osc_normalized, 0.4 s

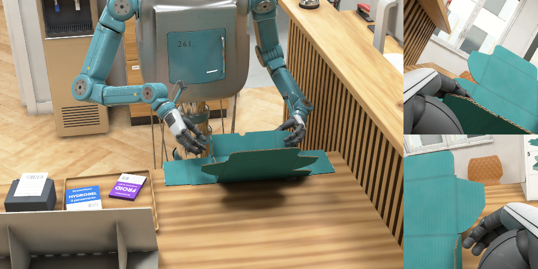R 464 -42 912, 20 74 -64, 97 -26 0, 41, tips 15 18 124, 21 74 125, 4 75 125. L 362 239 837, 45 -87 -19, -88 -41 -24, 64, tips 15 -8 125, 21 -86 125, 4 -86 125. Base. Camera 2038 -297 1913, -84 14 -52, 17 99 -1

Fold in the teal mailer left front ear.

[-0.004, 0.288, 0.018, -0.191, 0.158, -0.036, 0.38, 0.000, 0.029, 0.000, 0.000, -0.028, 0.000, 0.000, -0.028, 0.000, 0.000, 0.000, 0.000, 0.000, 0.000, 0.000, -0.33, 0.000, 0.000, 0.000, 0.000, 0.000, 0.000, 0.000, 0.000, 0.000, 0.000, 0.000, 0.000]
